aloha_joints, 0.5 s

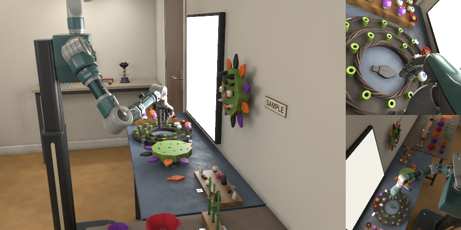R joints 28 28 -49 107 47 -67 -11, 452 28 99, -1 0 -100, 45 89 0, 62, tips 15 8 125, 24 85 125, 6 85 125, -10 40 66, -21 39 59. Torso joints 803. Base. Camera 217 -1596 626, 17 94 -28, 98 -18 -1
[0.488, 0.490, -0.852, 1.872, 0.820, -1.170, -0.197, 0.65, 0.015, 0.008, 0.125, 0.024, 0.085, 0.125, 0.006, 0.085, 0.125, -0.010, 0.040, 0.066, -0.021, 0.039, 0.059, 0.803, 0.000, 0.000, 0.000]

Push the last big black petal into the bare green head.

[0.581, 0.293, -0.987, 1.504, 0.984, -1.058, -0.611, 0.64, 0.015, 0.009, 0.125, 0.024, 0.085, 0.125, 0.006, 0.086, 0.125, -0.010, 0.040, 0.066, -0.021, 0.039, 0.059, 0.803, 0.000, 0.000, 0.000]
